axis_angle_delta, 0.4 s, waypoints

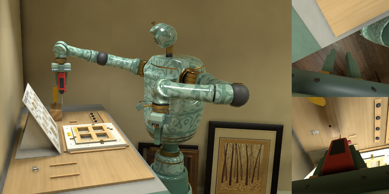R 543 -441 1138, -1 1 -100, -99 16 1, 42. L 365 398 1044, 0 0 -100, -77 -64 0, 24. Base. Camera 944 1240 1450, -50 -83 -22, -86 51 5

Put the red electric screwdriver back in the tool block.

right position: 2.7 -4.4 0.6; rotation: -0.74 -0.55 -0.39 0.8; gripper: 3.2
left position: 0.0 0.0 0.0
base: 0.0 0.0 0.0
